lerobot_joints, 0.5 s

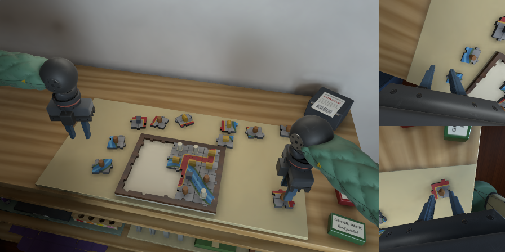R joints 121 81 -117 126 -85 90 -59, 572 -457 67, 0 0 -100, -98 -21 0, 34. L joints 109 50 -101 129 -79 84 -86, 577 148 96, 0 0 -100, 27 -96 0, 34. Torso joints 502. Camera 77 -316 733, 69 18 -70, 27 -96 2
{"right_j1.pos": 121.2, "right_j2.pos": 81.4, "right_j3.pos": -117.5, "right_j4.pos": 126.0, "right_j5.pos": -84.8, "right_j6.pos": 89.9, "right_j7.pos": -58.7, "right_grip.pos": 30, "left_j1.pos": 108.8, "left_j2.pos": 49.6, "left_j3.pos": -101.4, "left_j4.pos": 129.4, "left_j5.pos": -79.0, "left_j6.pos": 84.4, "left_j7.pos": -86.0, "left_grip.pos": 31, "t1.pos": 501.9}

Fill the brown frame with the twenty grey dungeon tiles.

{"right_j1.pos": 118.4, "right_j2.pos": 81.4, "right_j3.pos": -118.2, "right_j4.pos": 126.1, "right_j5.pos": -87.2, "right_j6.pos": 87.2, "right_j7.pos": -58.6, "right_grip.pos": 30, "left_j1.pos": 108.8, "left_j2.pos": 49.6, "left_j3.pos": -101.4, "left_j4.pos": 129.4, "left_j5.pos": -79.1, "left_j6.pos": 84.4, "left_j7.pos": -86.1, "left_grip.pos": 31, "t1.pos": 501.9}
